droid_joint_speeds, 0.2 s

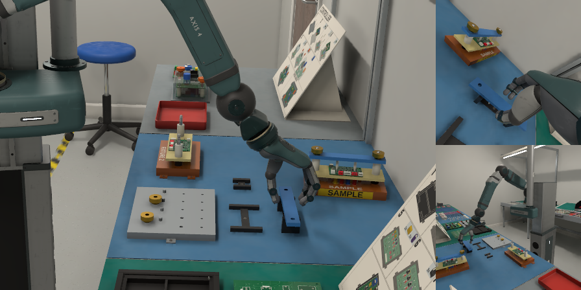R joints -77 53 99 -10 0, 180 603 55, 1 3 -100, 22 98 3, 38, tips 15 20 124, 24 73 125, 6 74 125. Torso joints 748. Base. Camera 1443 132 679, -90 23 -36, 23 97 4

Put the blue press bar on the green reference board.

[-0.01, 0.11, -0.03, -0.08, 0.00, 0.60, 0.000, 0.000, 0.000, 0.000, 0.000, 0.000, 0.000, 0.000, 0.000, 0.000, 0.000, 0.000, 0.00]
